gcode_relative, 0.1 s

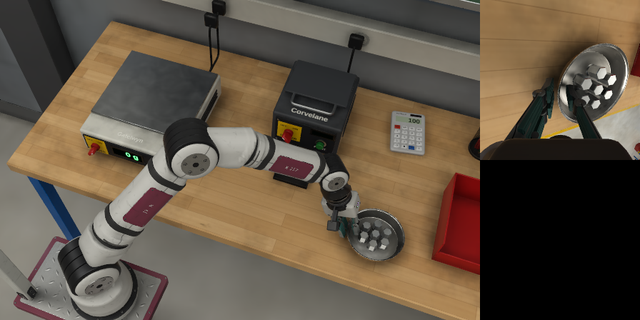R 669 -542 29, 1 -34 -94, -1 -94 34, 22. Camera -19 -493 1292, 52 20 -83, 35 -94 0

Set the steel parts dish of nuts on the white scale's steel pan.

G91 G1 X0.0 Y-0.5 Z-0.2 A0.0 B-0.2 C0.0 S0.0
